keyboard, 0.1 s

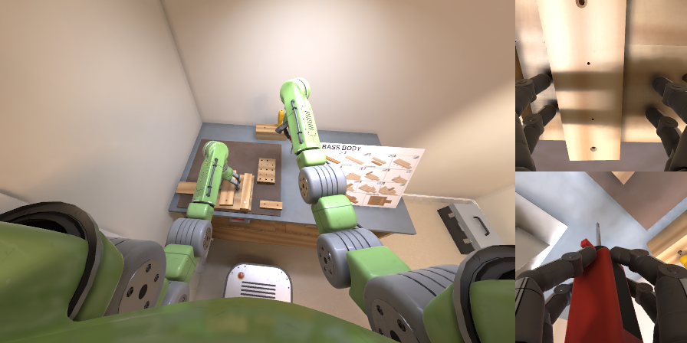R 166 563 561, 19 96 19, -60 -4 80, 11, tips 20 -11 144, 18 16 145, -18 26 146, -18 -22 145. L -156 749 414, 1 100 0, -100 1 8, 100, tips 19 58 146, 18 -58 146, -18 -57 147, -18 58 147. Base. Camera 793, 0 84 55, 100 0 0

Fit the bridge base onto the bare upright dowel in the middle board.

R> x11 L> index 0 2 -1
